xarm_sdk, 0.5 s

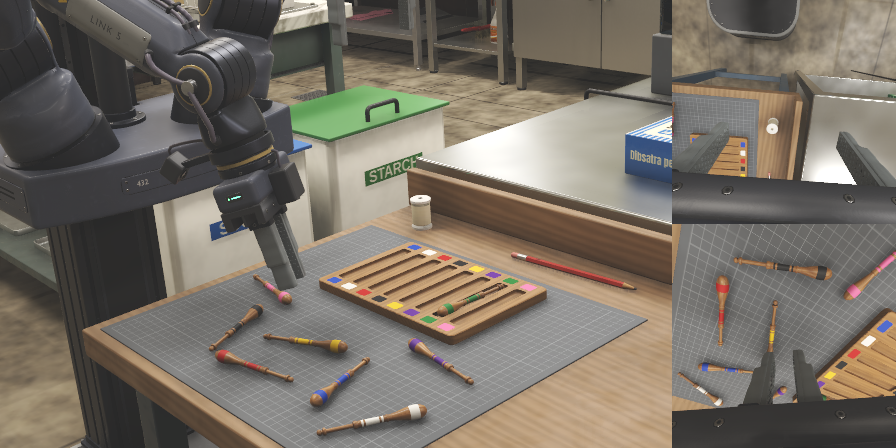R 634 -155 880, 24 13 -96, -57 82 -3, 18. L 405 186 1062, 0 0 -100, 0 100 0, 110. Camera 1479 -739 1318, -74 57 -35, 63 77 -8
right.set_servo_cartesian([634.1, -155.4, 879.6, -178.1, 15.9, -145.0])
right.set_gripper_position(138)
left.set_servo_cartesian([404.9, 185.8, 1062.2, -180.0, -0.1, -180.0])
left.set_gripper_position(850)

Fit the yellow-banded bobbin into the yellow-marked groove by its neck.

right.set_servo_cartesian([619.3, -178.4, 873.5, -180.0, 15.0, -157.8])
left.set_servo_cartesian([404.8, 185.8, 1062.2, -180.0, -0.1, -180.0])
